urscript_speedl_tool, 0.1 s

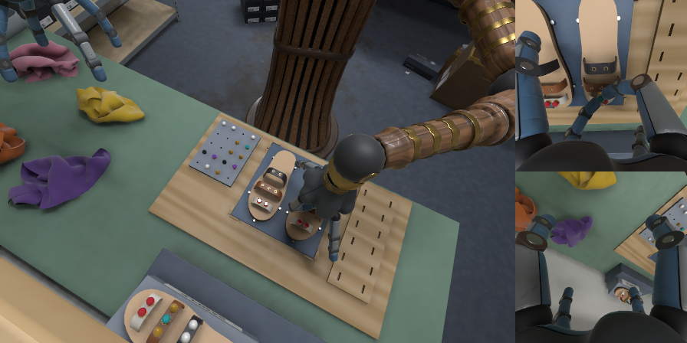R -381 393 442, -3 96 -28, 80 -14 -58, 195, tips 0 -110 179, 109 0 179, 0 109 179, -109 0 179. L 189 636 192, 0 100 0, 97 0 26, 11, tips 0 15 162, 129 0 170, 0 -16 162, -136 0 166. Camera 743, 5 91 42, 100 -6 0

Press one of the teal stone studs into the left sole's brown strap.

speedl(in_tool([0.000, 0.000, 0.000, 0.00, 0.00, 0.00]), a=5) # right
rq_move(0) # right
set_thumb([0.000, 0.000, 0.000]) # right
set_index([0.000, 0.000, 0.000]) # right
set_middle([0.000, 0.000, 0.000]) # right
set_ring([0.000, 0.000, 0.000]) # right
speedl(in_tool([0.000, 0.000, 0.000, 0.00, 0.00, 0.00]), a=5) # left
rq_move(246) # left
set_thumb([0.000, 0.000, 0.000]) # left
set_index([0.000, 0.000, 0.000]) # left
set_middle([0.000, 0.000, 0.000]) # left
set_ring([0.000, 0.000, 0.000]) # left
